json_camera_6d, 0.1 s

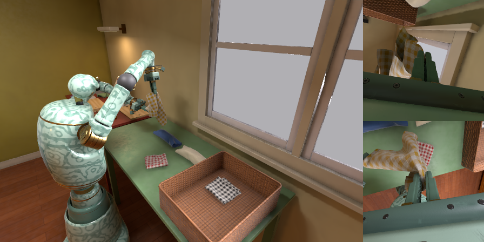R -173 -182 1235, 14 96 24, 64 10 -76, 10. L -236 -75 1429, 85 46 -26, 46 -39 80, 2. Base. Camera 819, 0 -90 -43
{"right": {"position": [-0.173, -0.182, 1.235], "rotation": [0.753, -0.267, 0.602, 0.642, 0.097, -0.761], "gripper": 0.010}, "left": {"position": [-0.236, -0.075, 1.429], "rotation": [-0.265, 0.801, 0.536, 0.457, -0.385, 0.801], "gripper": 0.002}, "base": [0.000, 0.000, 0.000]}

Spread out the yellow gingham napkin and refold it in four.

{"right": {"position": [-0.172, -0.177, 1.238], "rotation": [0.720, -0.286, 0.632, 0.681, 0.117, -0.723], "gripper": 0.006}, "left": {"position": [-0.248, -0.098, 1.435], "rotation": [-0.395, 0.710, 0.582, 0.477, -0.383, 0.791], "gripper": 0.000}, "base": [0.000, 0.000, 0.000]}
